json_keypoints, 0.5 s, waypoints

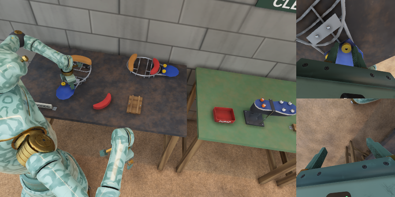R 339 -378 205, 0 0 -100, -1 100 0, 110. L 380 245 78, -1 0 -100, -10 -99 0, 36. Base. Camera 112 -686 1218, 43 40 -81, 78 -62 11
{"right": {"points": [339.3, -378.9, 325.5, 339.3, -443.3, 205.2, 338.4, -313.3, 205.8]}, "left": {"points": [381.1, 244.6, 198.1, 377.3, 216.5, 78.2, 382.9, 272.7, 78.1]}, "base": [0.0, 0.0, 0.000]}

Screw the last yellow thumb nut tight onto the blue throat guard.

{"right": {"points": [339.1, -378.8, 325.6, 339.1, -443.2, 205.3, 338.3, -313.2, 205.9]}, "left": {"points": [381.6, 244.2, 198.3, 402.6, 227.8, 78.0, 357.6, 261.8, 78.7]}}
